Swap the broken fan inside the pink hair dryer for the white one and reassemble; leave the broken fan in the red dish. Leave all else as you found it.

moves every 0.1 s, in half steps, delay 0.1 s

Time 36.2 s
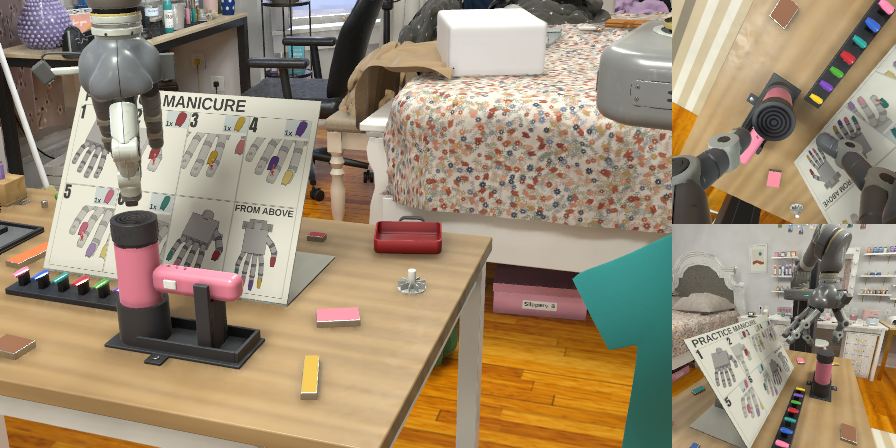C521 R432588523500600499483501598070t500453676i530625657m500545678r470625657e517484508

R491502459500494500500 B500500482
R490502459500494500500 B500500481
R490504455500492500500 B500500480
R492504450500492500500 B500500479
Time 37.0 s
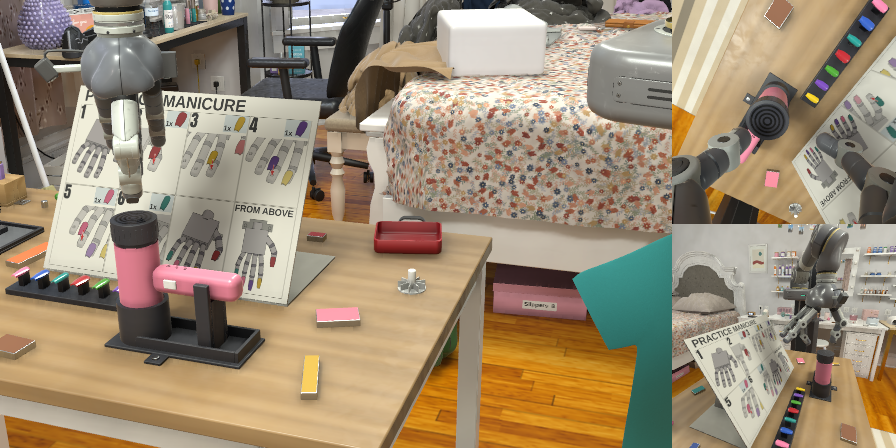C521 R432588525500600499484501599070t500453676i530625657m500545678r470625657e518485510

R491504443500490500500 B500500476
R491502439500490500500 B500500476
R490504441500492500500 B500500476
R490504438500490500500 B500500476
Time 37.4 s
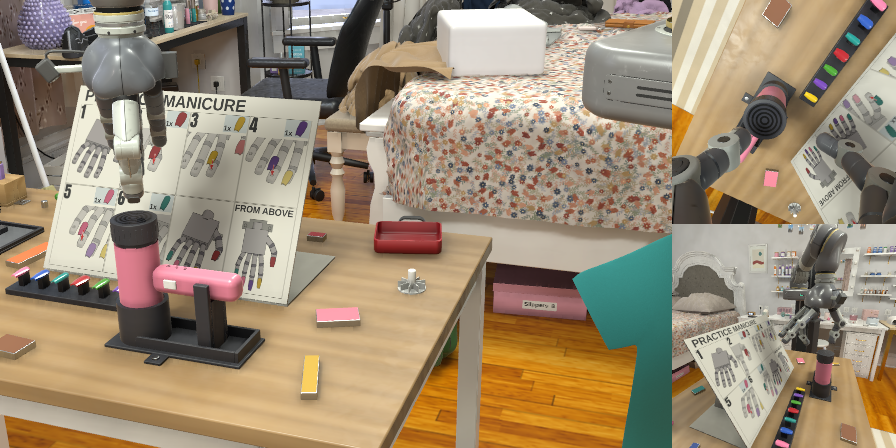C521 R432588526500600499484501599070t500453676i530625657m500545678r470625657e518485511

R491502437500490500500 B500500476
R490502438500490500500 B500500476
R491502439500490500500 B500500476
R493504440499490498500 B500500477
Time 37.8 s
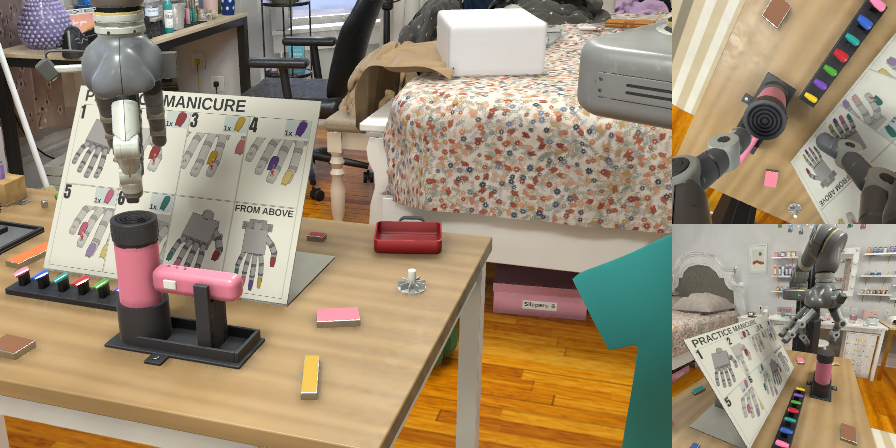C521 R431588526500600499484501599070t500453676i530625657m500545678r470625657e519484513

R494500436499490498500 B499500479
R497496431500492500500 B499500480
R502492424501490502500 B499500482
R506490423501490502500 B499500480
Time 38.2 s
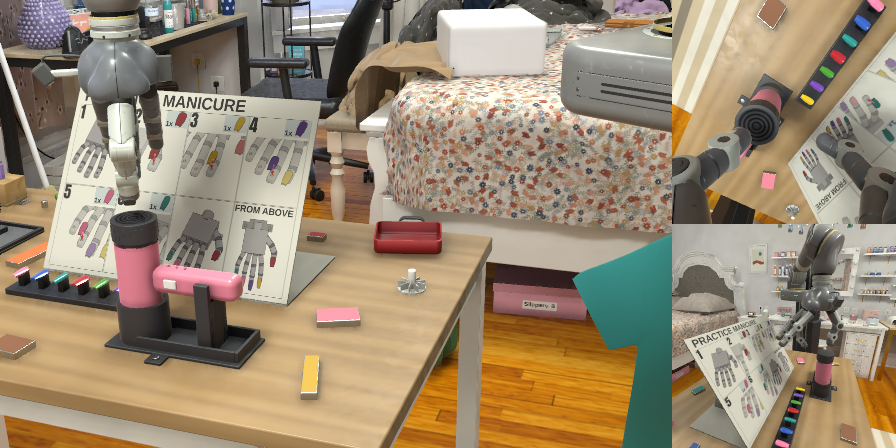C521 R430589526500600498484502599070t500453676i530625657m500545678r470625657e521482511

R498498445500492500500 B500500479
R495504462500494500500 B501500479
R497504460500494500500 B501500480
R498498451500492500500 B500500482
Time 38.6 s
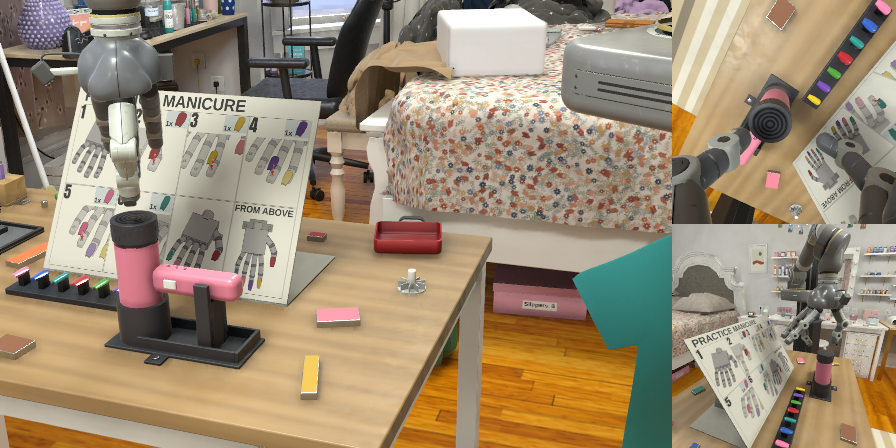C521 R431588525500600499484501599070t500453676i530625657m500545678r470625657e522482512

R497498451500492500500 B500500484
R496502454500492500500 B500500485
R497500459500494500500 B500500487
R500498460500494500500 B500500488
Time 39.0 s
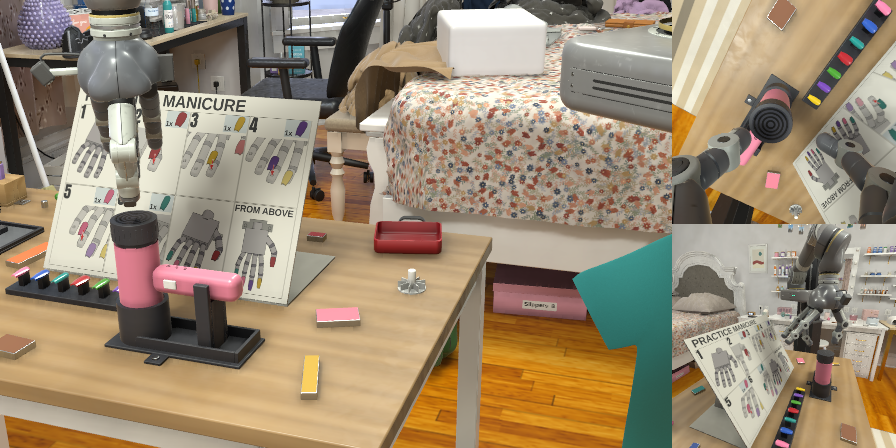C521 R431588523500600499483501598070t500453676i530625657m500545678r470625657e522483512

R498498464500494500500 B500500490
R498500470 B500500491
R499502472499496499500 B500500492
R500502476 B500500494
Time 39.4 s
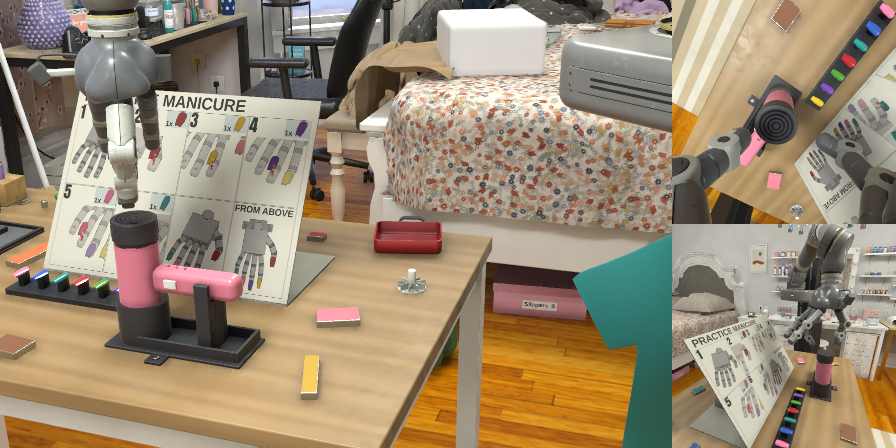C521 R431588521500600499482501598070t500453676i530625657m500545678r470625657e522484512

R499500482500496500500 B500500496
R501498483 B500500497
R500498486
R499500490500498500500
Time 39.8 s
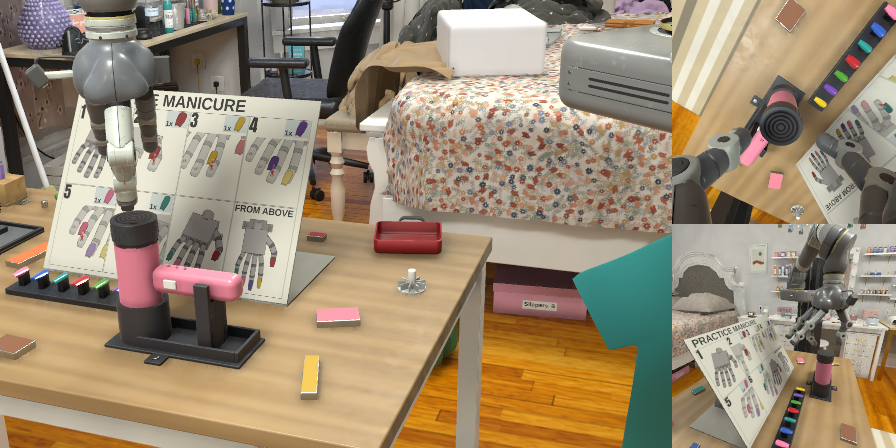C521 R431588520500600499481501598070t500453676i530625657m500545678r470625657e522484511

R500500492
R502500496
hold
hold
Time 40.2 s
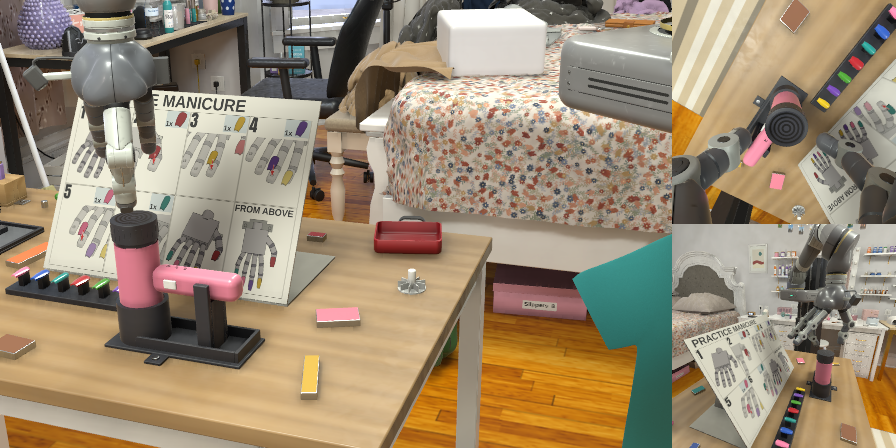C521 R431588518500600499480501598070t500453676i530625657m500545678r470625657e523484510

R501508501
R503518503
R503530506
R503536506501500501500
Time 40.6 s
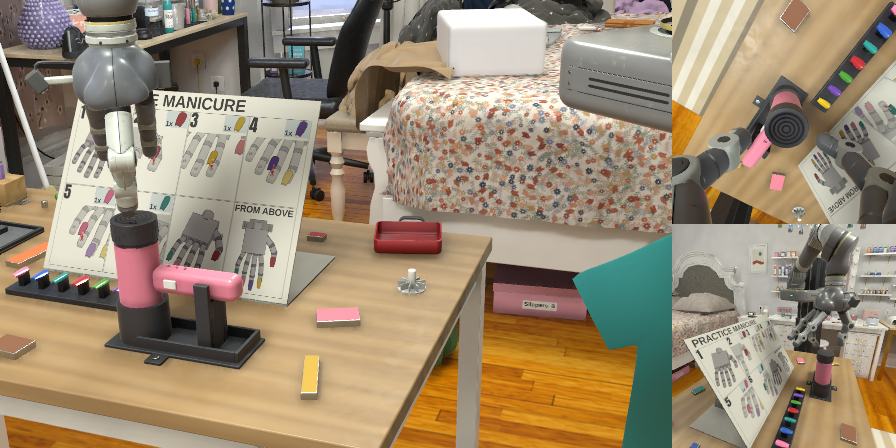C521 R431590518500600499480501598070t500453676i530625657m500545678r470625657e522484510

R501538504
R501534501
R501524501
R500514500
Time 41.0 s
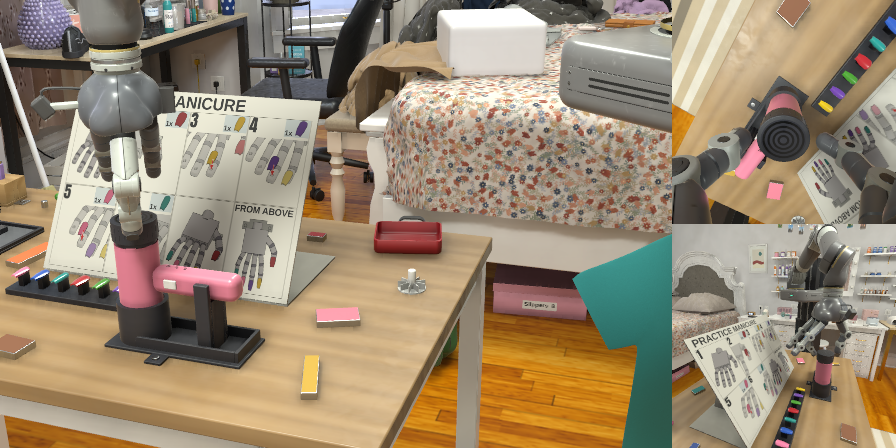C521 R431599519500600500480500598070t500453676i530625657m500545678r470625657e521489511

hold
hold
hold
hold
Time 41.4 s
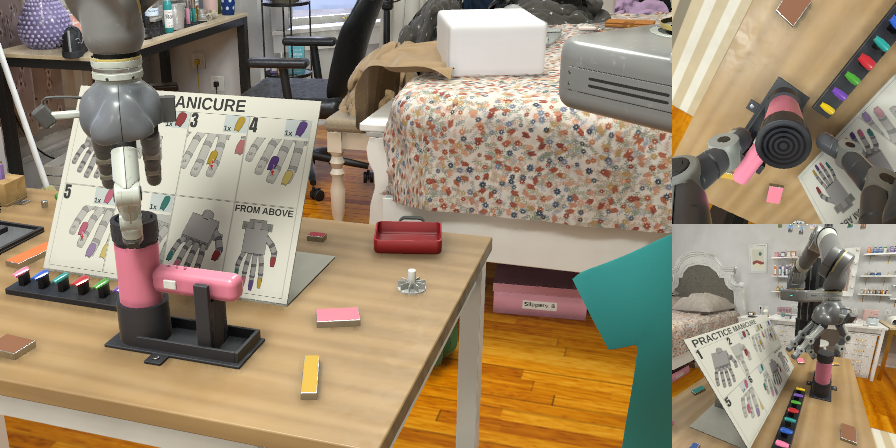C521 R431600519500600500480500598070t500453676i530625657m500545678r470625657e520489510

hold
R503498500
R504496499
hold
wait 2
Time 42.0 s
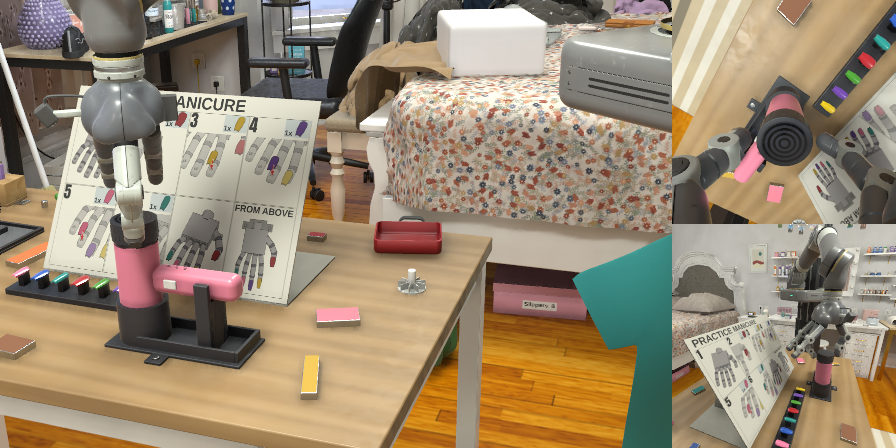C521 R432600519500600500480500598070t500453676i530625657m500545678r470625657e521488510

R499500501501500499500t500505500m500495500
R497502503
Rt500505500m500495500
R500502503500498500500t500505500m500495500
